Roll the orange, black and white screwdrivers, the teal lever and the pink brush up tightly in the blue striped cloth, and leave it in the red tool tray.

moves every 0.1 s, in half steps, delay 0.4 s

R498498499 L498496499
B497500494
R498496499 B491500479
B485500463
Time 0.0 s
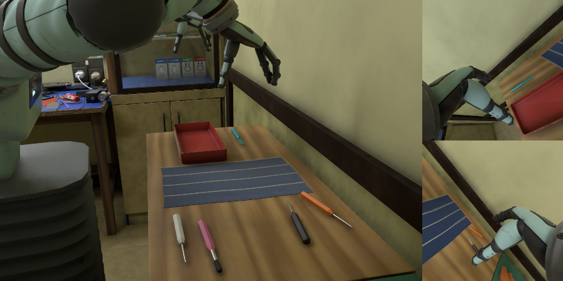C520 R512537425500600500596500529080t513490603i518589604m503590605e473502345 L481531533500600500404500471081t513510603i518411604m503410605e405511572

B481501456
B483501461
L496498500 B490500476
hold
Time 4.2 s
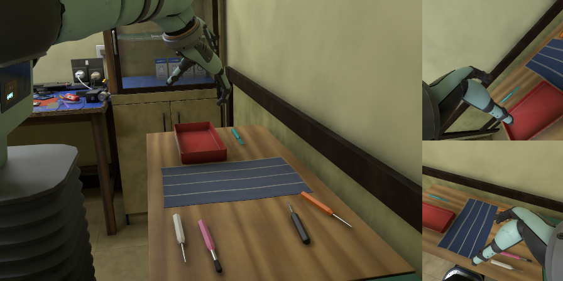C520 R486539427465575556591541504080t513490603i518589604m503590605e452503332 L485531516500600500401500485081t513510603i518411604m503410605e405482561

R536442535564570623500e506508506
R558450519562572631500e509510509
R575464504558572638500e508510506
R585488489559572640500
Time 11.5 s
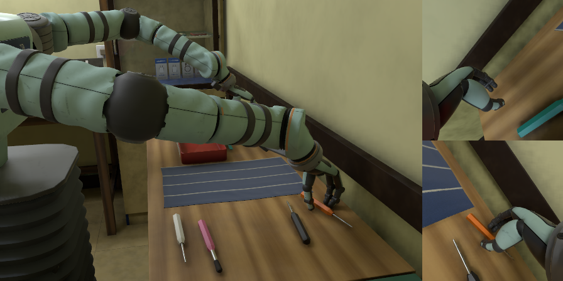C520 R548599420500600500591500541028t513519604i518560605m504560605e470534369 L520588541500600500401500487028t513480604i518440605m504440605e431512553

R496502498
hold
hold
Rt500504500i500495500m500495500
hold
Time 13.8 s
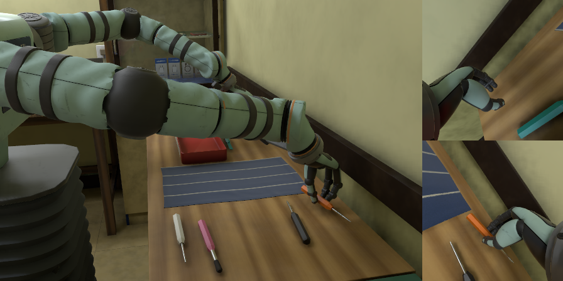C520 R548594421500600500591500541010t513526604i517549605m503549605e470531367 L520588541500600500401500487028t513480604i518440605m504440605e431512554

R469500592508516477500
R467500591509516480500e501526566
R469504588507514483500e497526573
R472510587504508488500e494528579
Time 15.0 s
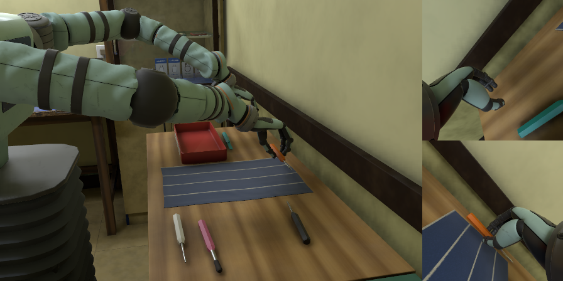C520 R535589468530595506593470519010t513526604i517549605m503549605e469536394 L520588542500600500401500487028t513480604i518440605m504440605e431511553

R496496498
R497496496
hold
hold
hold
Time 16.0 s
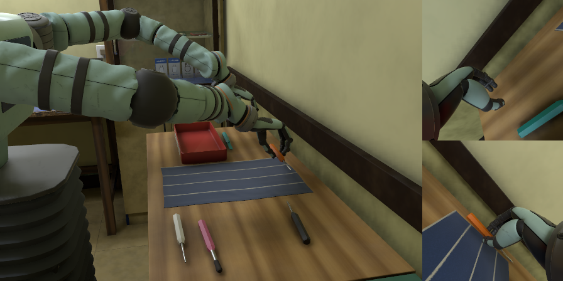C520 R535589468530595506593470519010t513526604i517549605m503549605e469536394 L520588541500600500401500487028t513480604i518440605m504440605e431512553

Rt500514495 L460530472
L477532483
L492532494
L496522498t500503500
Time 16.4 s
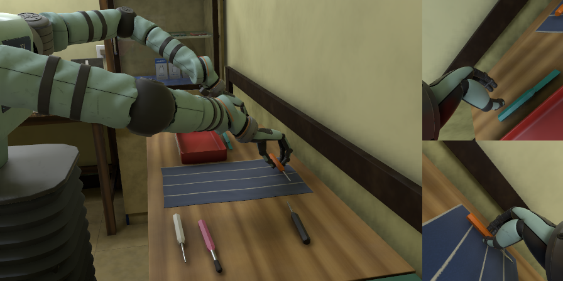C520 R535597468530595506593470519010t513526604i517549605m503549605e468540396 L510592534501600500401501488028t513480604i518440605m504440605e427511557

R496496498
Lt500503500
Lt500503501
hold
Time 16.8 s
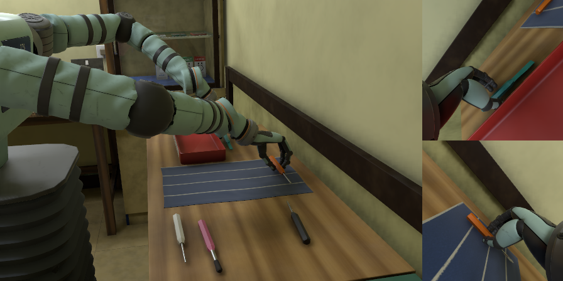C520 R535598468530595506593470519010t513526604i517549605m503549605e468541396 L505599530500600500401500489026t513479604i518440605m504440605e426515558

Rt500510497i500494498 Lt500500501i500502500m500502500
Rt500503499i500498499m500498499 Lt500496500i500505500m500505500
Rt500499500i500501500m500501500 Lt500496500
Rt500499500i500502500m500502500 Lt500495500i500505500m500505500
Rt500499500i500502500m500502500 Lt500495500i500505500m500505500
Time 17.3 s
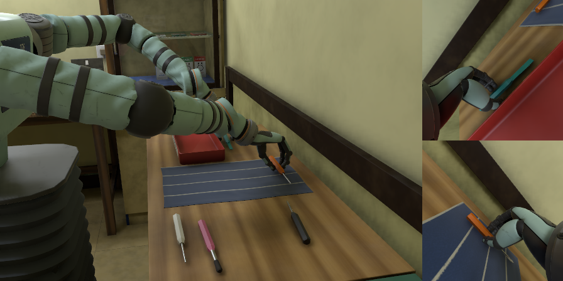C520 R535598468530595506593470519010t513526604i517549605m503549605e468541396 L505599530500600499401500489027t512480604i518440605m504440605e426516558

Rt500497500i500504500m500504500 Lt500495500i500505500m500505500
Rt500498500i500505500m500505500 L501502498t500493499i500505500m500505500
Rt500499500 Lt500492499i500505500m500505500
Ri500502500 Li500505500m500505500
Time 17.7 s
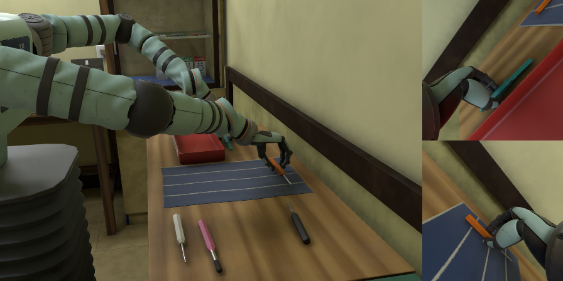C520 R535597468530595506593469519013t513525604i517551605m503550605e468541396 L504599530500600499401500489020t512478605i518446605m504446605e426515558

Lt501495499i500502499m500501499
Lt501490497i500504498m500502498
Lt502485496i499507497m500503498
R499494497 L500498500t502483495i499508497m500504498
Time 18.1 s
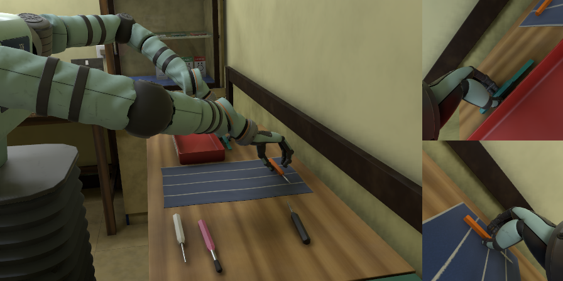C520 R535597468530595506593469519020t512523604i518555605m503555605e467541396 L504599530500600499401500489013t512476605i518451606m504451606e426515558

R499476497 L501480498
R500456491e509474487 L502456492i500509497m500505498
R502444467e515466463 L507432474501500498500
R503442440501502503500 L514426453500500496500
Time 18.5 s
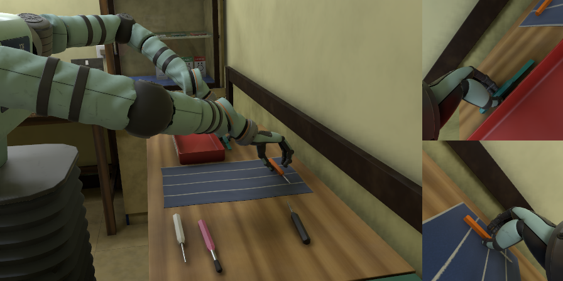C520 R535597468530595506593469519020t512523604i518556605m503555605e468541396 L504599530500600499401500489011t512475605i517452605m504452605e426515558

R505462419499504511500 L523450428501500489500e529486475
R509482407497506514500 L531478412503500486500e545508463
R511494404498508517500 L535494405502500483500e550524457
R509498403497508519500 L533498404503500481500e551532450
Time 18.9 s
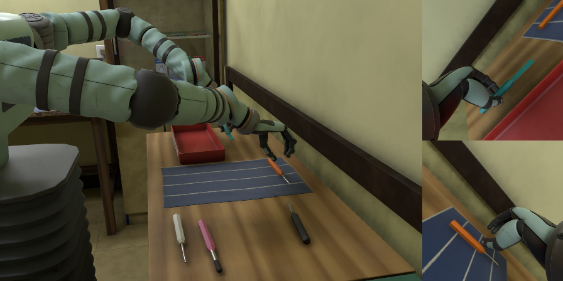C520 R536588463530595506593470519020t512523604i518556605m503555605e470536391 L506589527501600500401501489011t512475605i518452605m503452605e425511558

R506496404497508519500 L531498403503500481500e549532447
R506494404498508517500 L530496405500500482500e547532441
R506496404498508517500 L530498405500500482500e546534436
R507498406498508517500 L532500406502500483500e543536428
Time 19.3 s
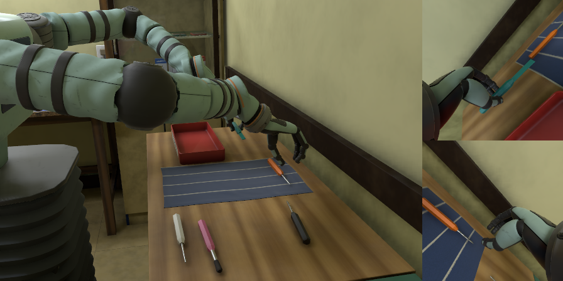C520 R537585443519598504597480514020t512523604i518556605m503555605e471531375 L514585508512599501401512489011t512475605i518452605m503452605e433511551

R506502408497506514500 L534508407500500487500e540536421
R506504412497504510500 L531512412500500491500
R504506429 L523514431
R501504451499502502500 L516512452
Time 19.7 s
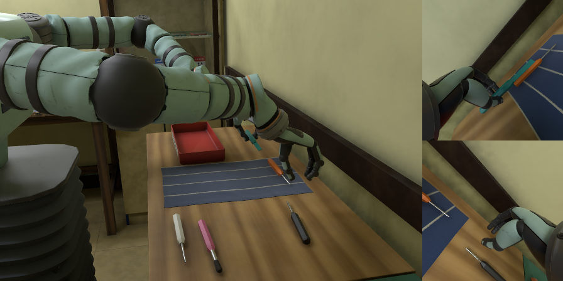C520 R539585421506600501599494509020t512523604i518556605m503555605e469527361 L521585486525597503404525489011t512475605i518452605m503452605e444517539

R500502475 L506506476
hold
R498494504500500500500 L498496504499500497500
hold
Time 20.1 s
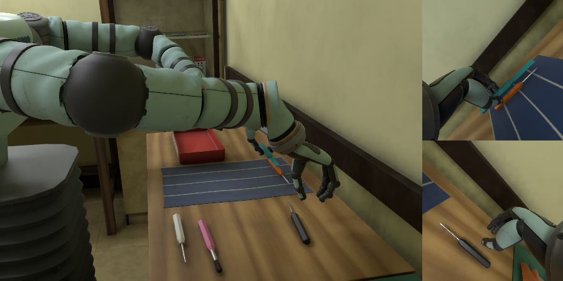C520 R540587404500600500600500506020t512523604i518556605m503555605e465525351 L528588469530595503405530489011t512475605i518452605m503452605e451524522

hold
hold
hold
R495498504 L496496503
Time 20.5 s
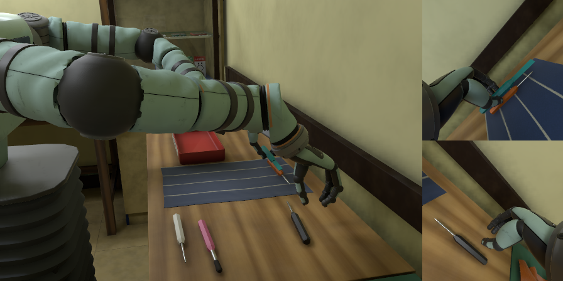C520 R540587402500600500600500506020t512523604i518556605m503555605e465525349 L529589467531595503406531489011t512475605i518452605m503452605e452526519

L495494504
hold
R496496503
hold
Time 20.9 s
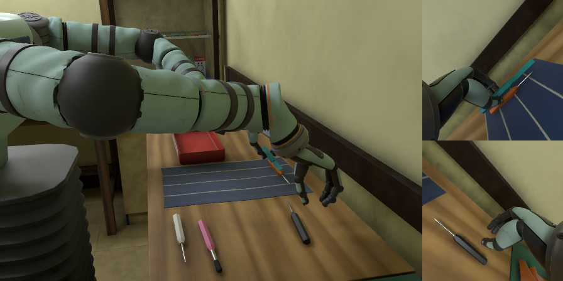C520 R540587402500600500600500506020t512523604i518556605m503555605e465525349 L529589467531595503406531489011t512475605i518452605m503452605e452526519

hold
R481510501t500496500i500504500m500504500 L497516501502500501500
R468526501 L497534501
R468536501 L499536502e501522485
R473540499 L497532501
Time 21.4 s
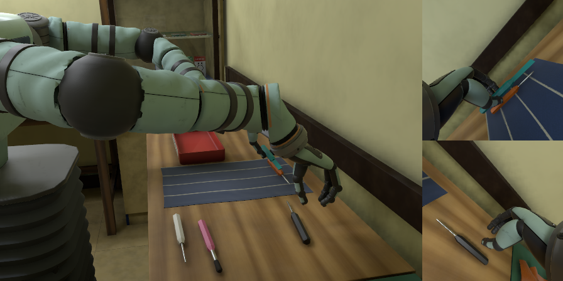C520 R540587402500600500600500506020t512523604i518556605m503555605e465525349 L529589467531595503406531489011t512475605i518452605m503452605e452526519

R484538500 L497516501
R493530501
R496516500
hold
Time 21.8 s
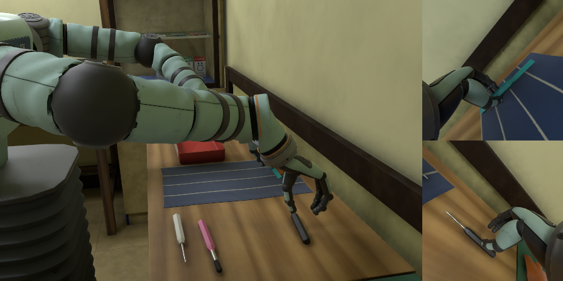C520 R535593403500600500600500506027t512519604i518559605m503559605e463528347 L529595467530595504405531490011t512475605i518452605m503452605e452529517

R497500501
Rm501500500
Rt500503500i500497500m501497500 Lt500488497i499507498m500503499
Rt500505500i500495500m500495500 Lt500496499i500502499m500501499
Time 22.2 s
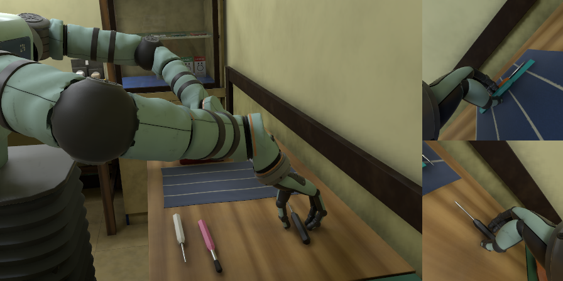C520 R533599402500600500600500505028t512519604i518559605m503559605e463532347 L529597467531595504405531489011t512475605i518452605m503452605e451531517

Lt500501500i500499500m500499500
Rt500504500i500494500m500495500 Lm500499500
Rt500504500i500494500m500495500 Lt501501500i500498500m500498500
Ri500493500m500495500 Lt500502500i500498500m500497500
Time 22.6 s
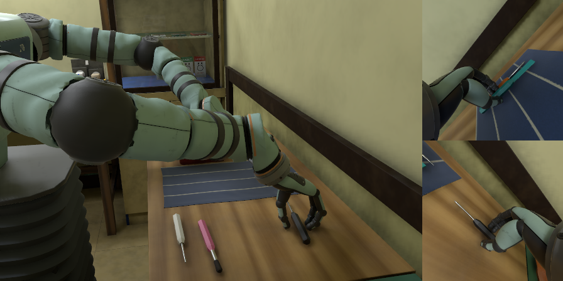C520 R533599402500600500600500505026t512520604i517559605m504558605e463532347 L529597467531595504405531490011t512475605i518452605m503451605e451531517

Rt500504500i500492499m500495500 Lt500504500i500496500m500496500
Rt500499500i500492499m500499500 Lt500502500i500495500m500496500
Ri500492499m500500499 Lt501500500m500497500
Rt500504499i500497499m500498499 Lt501498500
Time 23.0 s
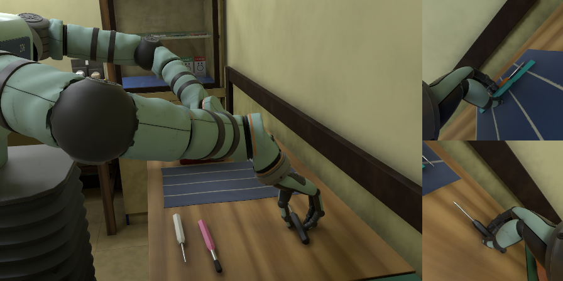C520 R534599402500600501600500505016t513525604i518556606m503552605e463532347 L529597467531595504405531489015t512477605i518450605m503450605e452531517

Rt501511498i500495498m500496499
Rt502516496i500493497m500495499
R496498503t501515495i499492497m500495498 L497494501
R496480503t501515495i499491497m501494498 L498476504
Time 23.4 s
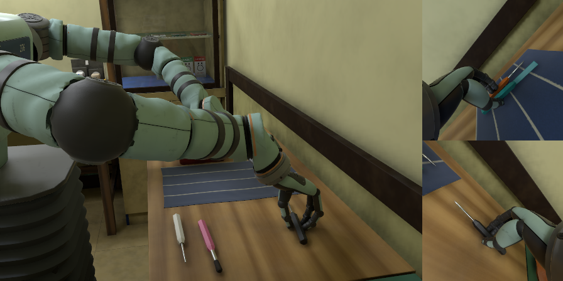C520 R534599402500600500600500505014t513524605i518550606m503550605e463532347 L529597467531595504405531489021t512479605i518445605m503445605e452531517

R496456507e504474500 L497456510
R494434524499498497500e508464506 L492444532499500502500
R490426544501498494500 L487442559499500506500
R484448568502494488500 L486460581498498512500
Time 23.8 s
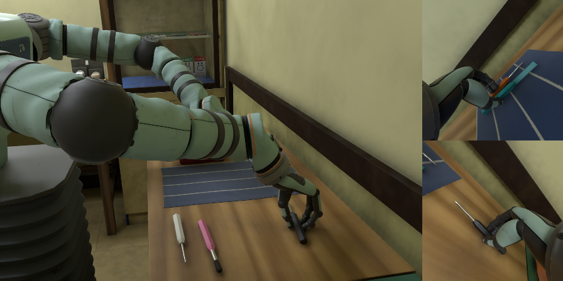C520 R533599402500600500600500506010t513527604i518550605m503550605e463532347 L529597467531595504405531490021t513478605i518444605m503445605e451531517

R480478589500492482500 L489482594497498519500e481464553
R481492599502490479500 L489492596497498523500
R481498599503490477500 L489492596497496523500
R479500595503490477500e515528558 L489492592497496523500
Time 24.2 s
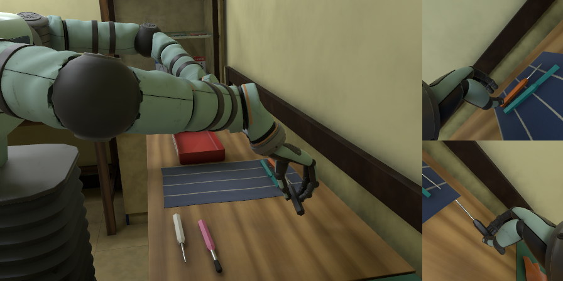C520 R532586409503600501600496507010t513527604i517550605m504549606e464525348 L527585476527596503405528489021t513477605i518444605m503445605e450523525

R477500594504490480500e512526563 L488494582498498521500
R479506595504492484500e510530571 L488494564499498515500
R481514590501496489500e507532576 L493496544499498511500
R485514571501498494500e504526565 L497496523
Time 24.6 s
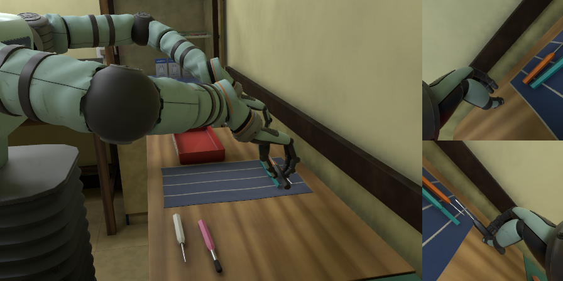C520 R529585431519598503597480514010t513527604i517550605m504549606e468530357 L525585498511599501402511486021t513477605i518444605m503445605e444515538

R490510549
R494504524m500493497
hold
hold
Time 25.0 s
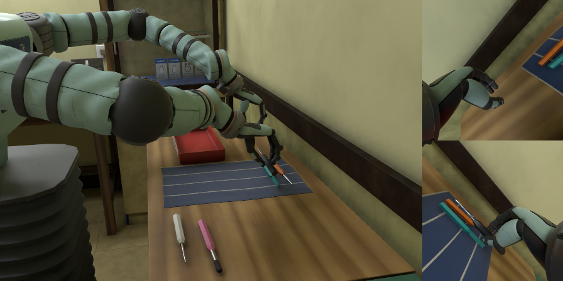C520 R525588452529595506594470518010t513527604i517550605m504549606e470536372 L523584511500600500401500485021t513477605i518444605m503445605e440512543

hold
R498498499
hold
L496498498
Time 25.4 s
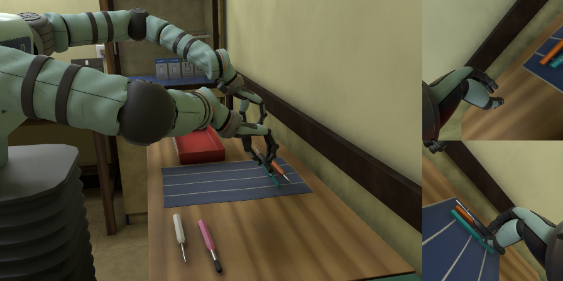C520 R525589457530595506593469518010t513527604i517550605m504549606e470538379 L523584511500600500401500485021t513477605i518444605m503445605e440512543

L497498496
hold
hold
hold
R499514488
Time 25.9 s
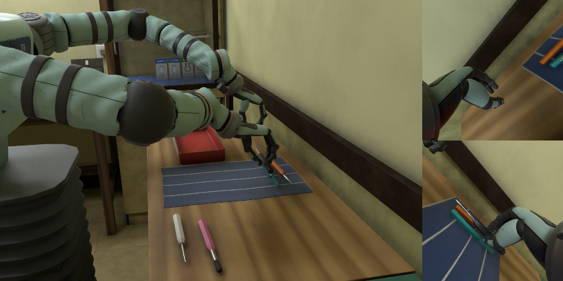C520 R525589457530595506593469519010t513527604i517550605m504549606e470538379 L523584511500600500401500485021t513477605i518444605m503445605e440512543

R501530478500498500500
R500534482
R498530492
R496516498
R498504499
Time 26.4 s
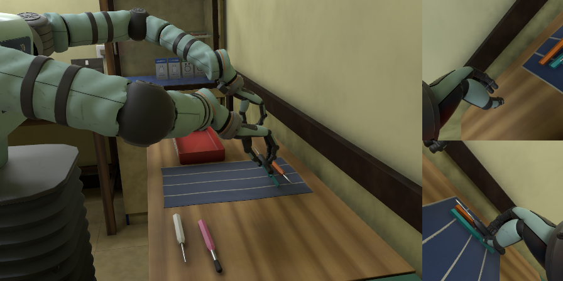C520 R525591456530595506593470518010t513527604i517550605m504549606e470539378 L523584511500600500401500485021t513477605i518444605m503445605e440512543

hold
hold
hold
hold
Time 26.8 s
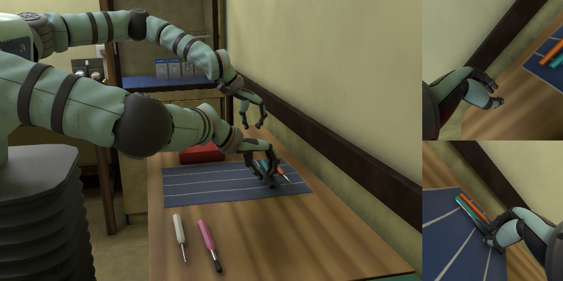C520 R525597454530595506593469519010t513527604i517550605m504549606e468542377 L523584510500600500401500485021t513477605i518444605m503445605e440512543

R497496496
hold
R499496497
hold
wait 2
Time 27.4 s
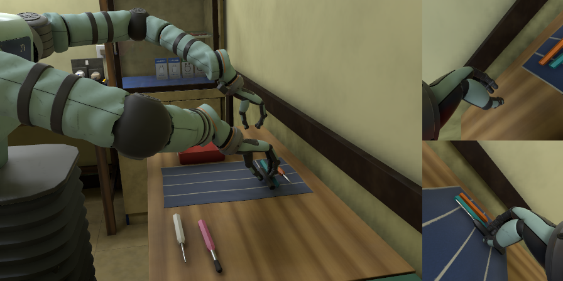C520 R525597453530595506593470519010t513527604i517550605m504549606e468542377 L523584510500600500401500485021t513477605i518444605m503445605e440512543

Rt501507498i500496499m500496498
Rt499500500i500499500m500499500
Rt500499500i500501500m500501500
Rt500499500i500502500m500502500
Rt500499500i500503500m500503500
Rt500497500i500505500m500506500
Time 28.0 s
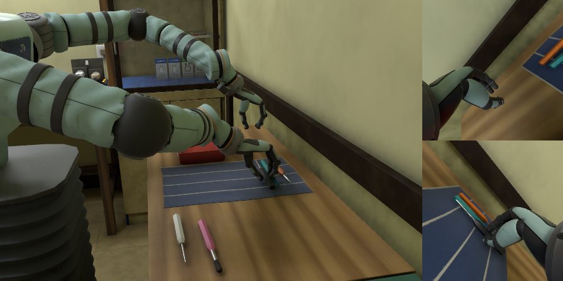C520 R525597453530595506593470519011t513526605i518550606m504549605e468542377 L523584510500600500401500485021t513477605i518444605m503445605e440512543

Rt500498500
hold
hold
hold
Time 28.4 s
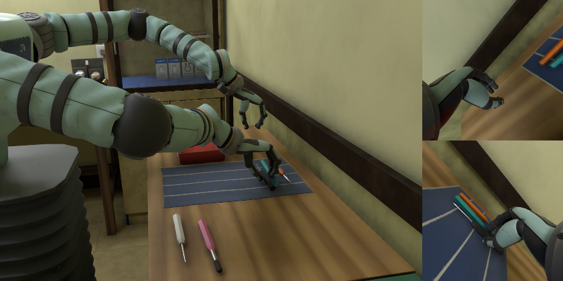C520 R525597453530595506593470519015t513524605i518552606m504552606e468542377 L523584510500600500401500485021t513477605i518444605m503445605e440512543

R497486496
R497464496e506478497
R496448482e509468480
R492442455499500502500e505464453
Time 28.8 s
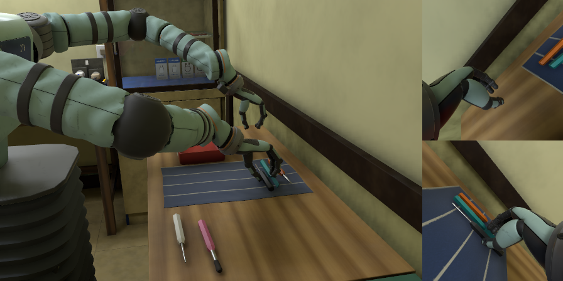C520 R525597453530595506593470519020t513523605i518556606m504556606e468542377 L523584510500600500401500485021t513477605i518444605m503445605e440512543

R477454433499500506500e498466436
R455474426498502512500
R439490427496502516500
R435496427495500518500
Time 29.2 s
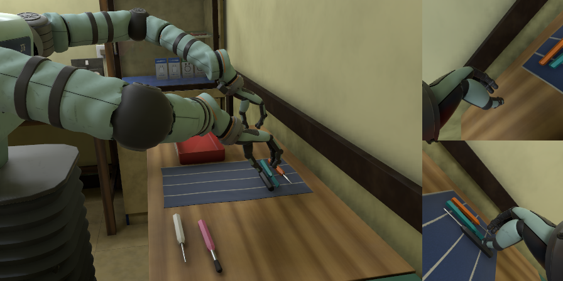C520 R525589450530595506593470519020t513523605i518556606m504556606e469538374 L523584511500600500401500485021t513477605i518444605m503445605e440512543

R434498428495500518500
R434498428497500519500e473472436
R432498427497502519500
R432498427495502518500
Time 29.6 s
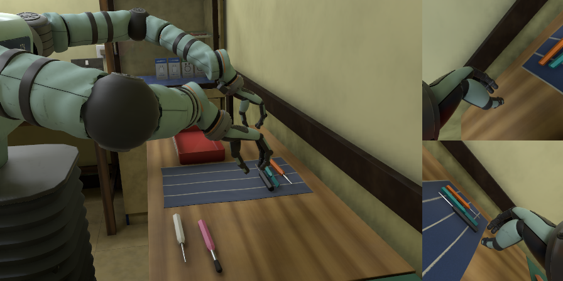C520 R514585434521598504596478519020t513523605i518556606m504556606e467532358 L523584510500600500401500485021t513477605i518444605m503445605e440512543

R435500427496500516500
R437504428497500514500
R445506437
R458508451498500504500
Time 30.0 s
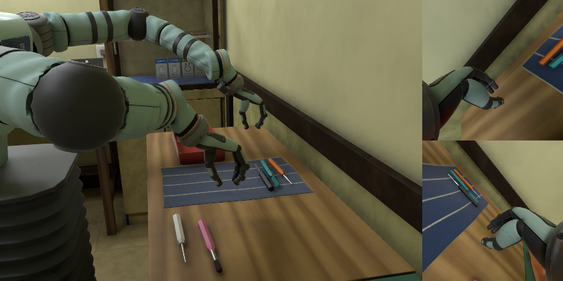C520 R499585418509600502598491519020t513523605i518556606m504556606e461527342 L523584510500600500401500485021t513477605i518444605m503445605e440512543

R473506470
R487502486
R496498498499500502500
hold
